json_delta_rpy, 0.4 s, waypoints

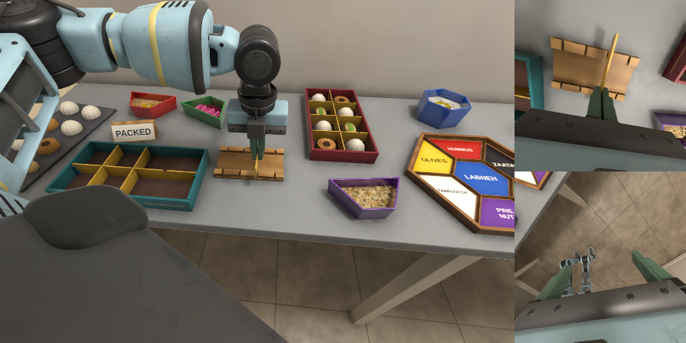R 397 -345 275, 0 0 -100, 0 -100 0, 110. L 499 264 55, 1 0 -100, 51 -86 0, 2. Base. Camera 193 46 407, 55 39 -74, 58 -81 0

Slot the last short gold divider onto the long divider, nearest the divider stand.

{"right": {"position": {"x": 0.2, "y": -0.3, "z": -0.8}, "rotation": {"roll": 0.0, "pitch": 0.1, "yaw": 0.0}}, "left": {"position": {"x": -42.8, "y": 36.3, "z": 44.2}, "rotation": {"roll": 0.0, "pitch": 0.1, "yaw": 0.0}, "grip": 0.00}}
